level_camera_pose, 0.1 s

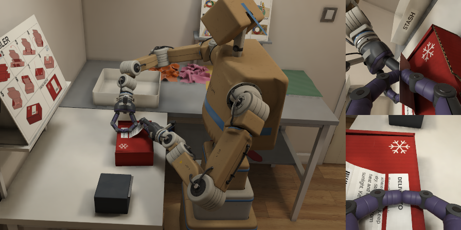R -166 808 1170, 1 63 -77, -100 -4 -5, 0, tips 0 -8 128, 0 4 129. L -82 766 1182, -54 21 82, 43 90 4, 0, tips 0 4 145, 0 -8 146. Base. Camera 1680, 3 52 86, 100 -6 0
R459702542501563423400496495000t500500500i500500500 L480691545446521582543590504000t500500500i500500500 B500500500

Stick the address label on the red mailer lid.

R459704543501564423400496495000t500513493i500480486 L479691546446521582542591505000t500487494i500522488
